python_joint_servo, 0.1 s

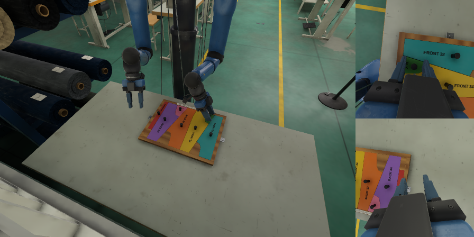R joints -10 -4 126 0 -92 3, 485 -144 127, 49 9 -87, 13 -99 -3, 42. L joints -19 -6 110 -32 -103 86, 409 223 34, 14 49 -86, 96 -27 0, 42. Torso joints 706. Base. Camera 997 161 684, -63 -12 -76, -17 98 -1
right.servo_j([-0.177, -0.077, 2.199, -0.002, -1.597, 0.054])
right.gripper.move(0.042)
left.servo_j([-0.330, -0.111, 1.925, -0.552, -1.804, 1.494])
left.gripper.move(0.042)
torso.move(0.706)
base.move(0.000, 0.000, 0.000)

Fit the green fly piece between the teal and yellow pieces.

left.servo_j([-0.330, -0.109, 1.941, -0.555, -1.819, 1.485])
